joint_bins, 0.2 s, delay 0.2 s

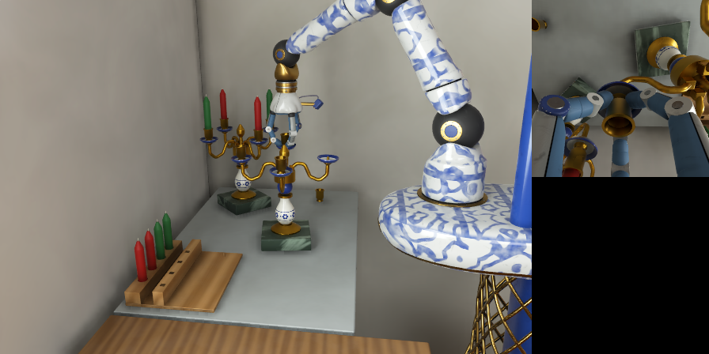R joints 24 23 3 98 -2 57 -82, 493 -176 1056, 2 -2 -100, 48 88 0, 18, tips 0 -18 142, 13 8 142, -16 9 144. Torso joints 587. Base. Camera 258 1178 1395, 21 -93 -30, -98 -21 -3

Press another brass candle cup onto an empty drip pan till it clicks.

135 133 130 124 137 132 119 0 128 105 145 156 145 155 99 146 156 128 128 128 128
